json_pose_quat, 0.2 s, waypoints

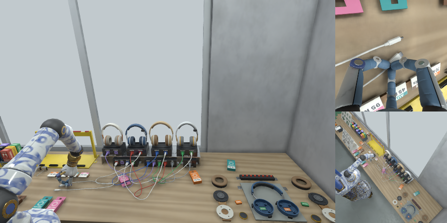R 556 191 8, -15 41 -90, 68 70 21, 4, tips 0 -12 131, 7 4 130, -7 6 130. Base. Camera -290 -551 784, 94 8 -33, 7 -100 -4
{"arm": {"position": [0.556, 0.191, 0.008], "rotation": [0.146, -0.346, -0.911, -0.171], "gripper": 0.004, "thumb": [0.000, -0.012, 0.131], "index": [0.007, 0.004, 0.130], "middle": [-0.007, 0.006, 0.130]}, "base": [0.000, 0.000, 0.000]}

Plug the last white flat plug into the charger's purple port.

{"arm": {"position": [0.556, 0.190, 0.021], "rotation": [0.147, -0.346, -0.911, -0.172], "gripper": 0.000, "thumb": [0.000, -0.009, 0.129], "index": [0.003, 0.003, 0.128], "middle": [-0.005, 0.003, 0.129]}}
